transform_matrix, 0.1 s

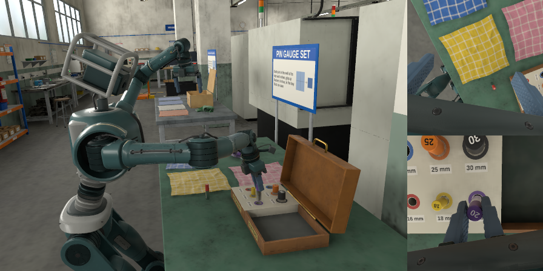R 587 -97 116, 26 5 -96, 18 -98 0, 19. L 381 325 454, 12 17 -98, 82 -57 0, 110. Base. Camera 225 -1194 634, 14 96 -26, 99 -15 -5
right matrix: 0.948 0.182 0.260 0.587 0.174 -0.983 0.053 -0.097 0.265 -0.005 -0.964 0.116; gripper: 0.019
left matrix: 0.560 0.819 0.122 0.381 0.801 -0.573 0.172 0.325 0.211 0.002 -0.978 0.454; gripper: 0.110
base: 0.000 0.000 0.000

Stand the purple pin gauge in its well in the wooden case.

right matrix: 0.948 0.181 0.261 0.585 0.174 -0.983 0.053 -0.098 0.266 -0.005 -0.964 0.108; gripper: 0.000
left matrix: 0.560 0.819 0.122 0.381 0.801 -0.573 0.171 0.325 0.211 0.002 -0.978 0.454
